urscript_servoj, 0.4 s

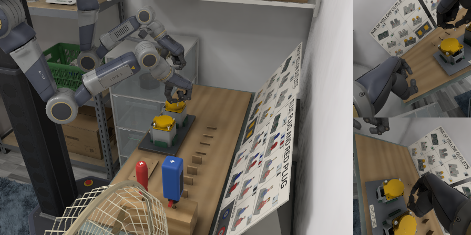R joints -16 27 -16 87 14 -76 -10, 491 58 140, 0 -1 -100, 71 70 -1, 0, tips 17 35 107, 19 54 109, 7 43 70, -10 41 62, -21 40 56. L joints 36 -1 -18 124 10 -87 -15, 400 261 163, 0 0 -100, -100 0 0, 6, tips 18 -32 107, 18 -62 108, 6 -44 74, -10 -40 66, -22 -39 59. Torso joints 665. Base. Camera 817 -887 743, -28 78 -55, 95 33 -1
servoj([-0.2828, 0.4704, -0.2775, 1.5131, 0.2491, -1.3339, -0.1826]) # right
rq_move(255) # right
set_thumb([0.017, 0.035, 0.107]) # right
set_index([0.019, 0.054, 0.109]) # right
set_middle([0.007, 0.043, 0.070]) # right
set_ring([-0.010, 0.041, 0.062]) # right
set_little([-0.021, 0.040, 0.056]) # right
servoj([0.6231, -0.0240, -0.3099, 2.1654, 0.1802, -1.5227, -0.2624]) # left
rq_move(238) # left
set_thumb([0.018, -0.032, 0.107]) # left
set_index([0.018, -0.062, 0.108]) # left
set_middle([0.006, -0.044, 0.074]) # left
set_ring([-0.010, -0.040, 0.066]) # left
set_little([-0.022, -0.039, 0.059]) # left
set_torso([0.665])
set_base([0.000, 0.000, 0.0000])

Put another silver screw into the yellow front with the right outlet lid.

servoj([-0.2955, 0.4879, -0.2913, 1.4071, 0.3083, -1.2503, -0.2771]) # right
rq_move(254) # right
set_thumb([0.017, 0.038, 0.106]) # right
set_index([0.020, 0.051, 0.107]) # right
servoj([0.6235, -0.0248, -0.3094, 2.1662, 0.1808, -1.5230, -0.2631]) # left
set_base([0.000, 0.000, 0.0002])
